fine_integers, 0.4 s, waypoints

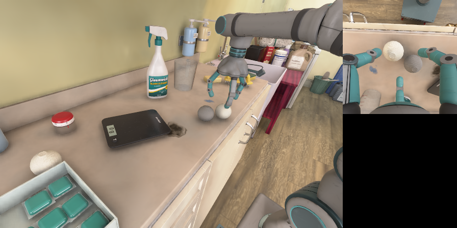R 437 -216 116, 0 0 -100, 34 94 0, 103, tips 0 -62 179, 53 30 179, -53 30 179. Camera 140 429 446, 58 -61 -55, -69 -72 7
43713,-21622,11611,-5440,-30939,-62,10258,0,-6156,17921,5275,3031,17889,-5278,3032,17889

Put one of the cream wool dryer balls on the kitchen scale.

43727,-23041,9263,-5297,-30984,-27,7667,0,-5335,17798,4452,2582,17772,-4454,2583,17772
